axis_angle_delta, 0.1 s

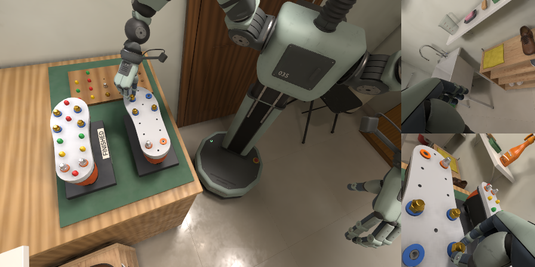R 382 -478 194, 0 0 -100, 100 0 0, 5, tips 13 26 104, 13 50 105, 6 37 53, -8 37 47. L 546 135 379, 0 0 -100, -100 0 0, 81, tips 13 10 103, 18 -89 104, 3 -89 105, -11 -90 102. Base. Camera 750 -158 737, -53 -8 -84, -38 91 15

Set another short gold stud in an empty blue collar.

right position: -0.2 0.2 -0.2; rotation: 0.74 0.67 0.04 0.1; gripper: 0.0; thumb: 0.1 1.1 -0.3; index: 0.2 -1.2 -0.4; middle: 0.0 0.0 0.0; ring: 0.0 0.0 0.0
left position: 0.0 0.0 0.0; rotation: -0.44 -0.87 -0.24 0.1
base: 0.0 0.0 0.0
